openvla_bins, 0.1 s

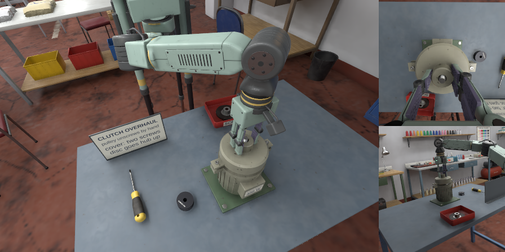R 150 42 498, 8 67 74, -93 32 -20, 42. Base. Camera 628, -8 -67 -74

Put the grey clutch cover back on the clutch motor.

128 129 129 128 128 128 70 128 128 128
